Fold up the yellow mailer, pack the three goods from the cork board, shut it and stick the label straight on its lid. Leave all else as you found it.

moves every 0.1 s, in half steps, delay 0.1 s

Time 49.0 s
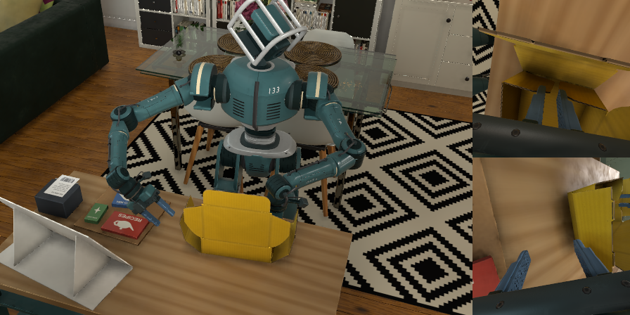C535 R443796582570571487569429487069e398746663 L534796566502599514482514403019e596738600

hold
R501500498
hold
R501500498
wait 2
R529486493
R557474488
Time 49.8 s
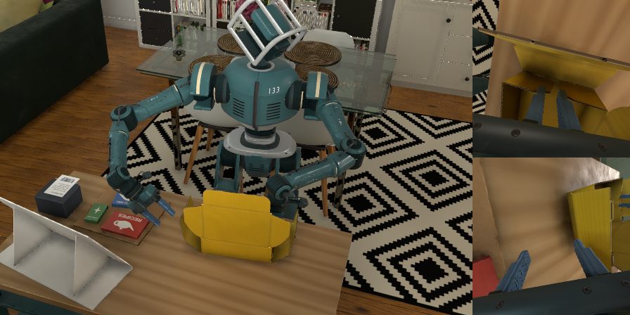C535 R446795581570571487570429487069e398746662 L534796566502599514482514403019e596738600

R571470485500500503500
R574472484500500506500
R571478485500500506500
R567488486502500504496e516492469
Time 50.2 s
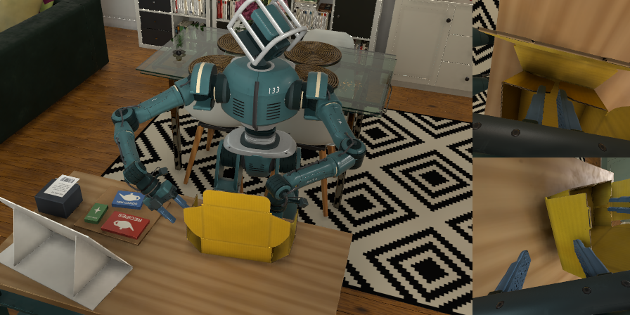C535 R462789578567573487572432487069e401745656 L534796566502599514482514403019e596738600

R566496488502500504500
R566502488502500507497
R566508488
R561512487500500506500
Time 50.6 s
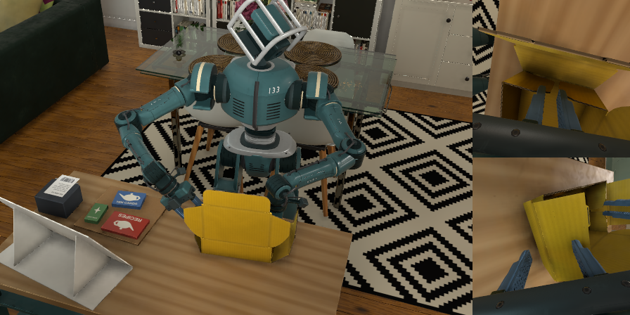C535 R476789576564576488575435486064e405745649 L534796566502599514482514403019e596738600

R545524491503500515500
R526530494505500525495
R514530496505500534500
R507528498500502543497e528468461
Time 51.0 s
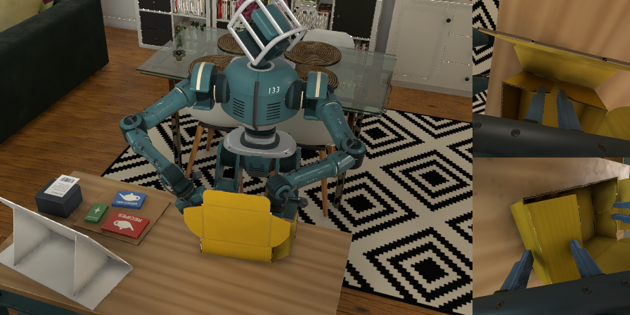C535 R483794574550586490585449484059e412743641 L534796566502599514482514403019e596738600

R501526496484504549500
R494524492469504552491
R490522487457508550500
R492520482453512546493
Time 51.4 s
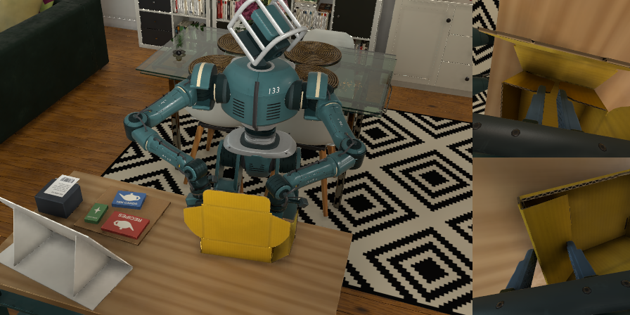C535 R482799573514594469597481487048e415737635 L534796566502599514482514403019e596739600

R491516479452512541500
R490510478453512533494
R486508483462508520500
R486504488471502509487
